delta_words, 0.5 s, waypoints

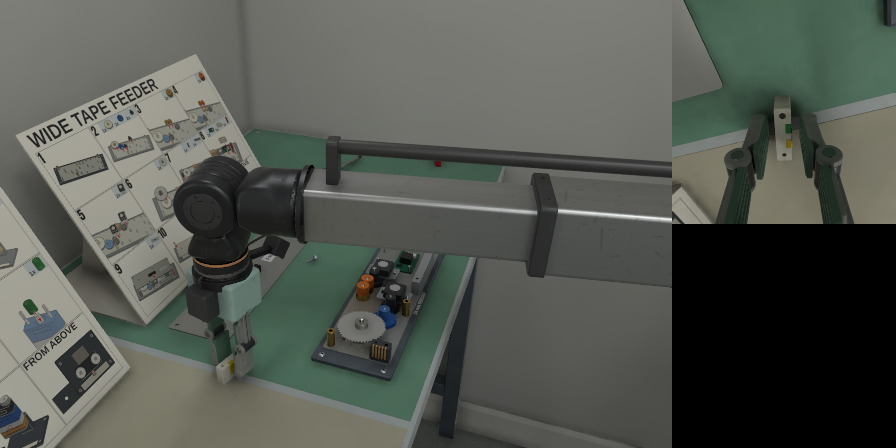R -130 536 596, 0 100 0, 82 0 -57, 25. Base. Camera 561, 0 50 87, 100 0 0

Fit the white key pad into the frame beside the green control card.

R down 2 close 17
